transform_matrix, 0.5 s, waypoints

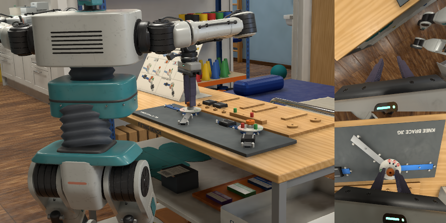R 435 -254 62, 0 0 -100, 83 56 0, 36. L 455 237 162, 0 0 -100, -93 -36 0, 50. Base. Camera -1529 -617 522, 94 22 -24, 22 -98 -4
right matrix: -0.558 0.830 -0.002 0.435 0.830 0.558 -0.001 -0.254 0.001 -0.002 -1.000 0.062; gripper: 0.036
left matrix: 0.360 -0.933 -0.001 0.455 -0.933 -0.360 0.000 0.237 -0.001 0.001 -1.000 0.162; gripper: 0.050
base: 0.000 0.000 0.000

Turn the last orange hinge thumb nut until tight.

right matrix: -0.979 -0.204 0.000 0.435 -0.204 0.979 -0.003 -0.254 0.001 -0.003 -1.000 0.062
left matrix: 0.361 -0.933 0.001 0.455 -0.933 -0.361 -0.002 0.237 0.002 0.000 -1.000 0.162
